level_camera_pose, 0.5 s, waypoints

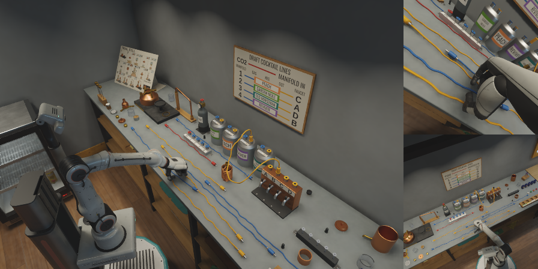R -221 1224 1176, 1 100 0, 77 -1 64, 13, tips 24 42 154, 25 91 156, 9 61 101, -14 58 88, -31 56 81. Base. Camera 2029, -4 61 79, 100 6 0
R445806544501600500577499564013t500500500i500500500m500500500r500500500l500500500 B500500500

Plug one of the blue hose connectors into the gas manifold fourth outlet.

R450793538507600493577499564018t500497500i499503500m500500504r500500505l501500503
